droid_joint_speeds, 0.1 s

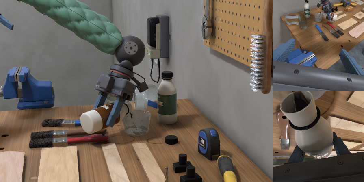R joints 125 -13 130 102 33 79 -42, 625 -504 68, -51 13 -85, -26 -97 0, 58. L joints 69 35 -42 107 -72 70 -31, 742 17 280, 0 -89 -46, -99 6 -10, 110. Torso joints 550. Camera -315 -1192 454, 82 51 -26, 52 -86 -2

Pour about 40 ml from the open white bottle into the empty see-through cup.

[-0.02, 0.03, 0.00, -0.04, -0.04, 0.09, 0.00, 0.50, 0.00, 0.00, 0.00, 0.00, 0.00, 0.00, 0.00, 0.00, 0.000]
